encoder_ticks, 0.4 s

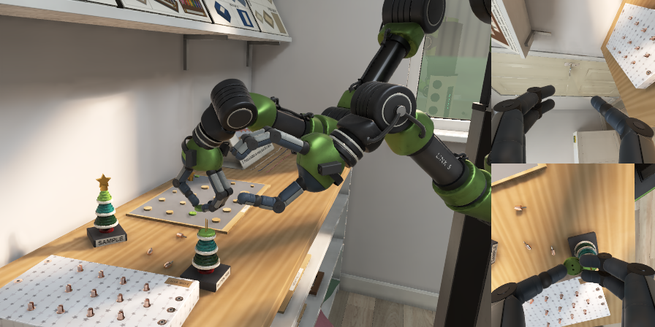R joints -39 34 76 -37 -91 -119, 594 104 945, 0 -1 -100, -87 49 0, 16, tips 0 -16 128, 12 17 130, -12 17 130. L joints 15 -16 144 0 -85 0, 507 338 1092, 96 26 -13, -13 -3 -99, 53, tips 0 35 145, 12 -35 146, -12 -35 146. Torso joints 641. Base. Camera 512 907 1265, -1 -96 -26, -100 0 4
1608,2431,2908,1629,1010,693,16,0,-16,128,12,17,130,-12,17,130,2223,1868,3683,2049,1077,2046,53,0,35,145,12,-35,146,-12,-35,146,641,0,0,2048

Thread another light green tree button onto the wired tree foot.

1551,2474,2834,1626,1022,731,1,0,-12,126,12,14,130,-12,14,129,2221,1868,3683,2048,1077,2046,53,0,36,145,12,-34,146,-12,-34,146,641,0,0,2048
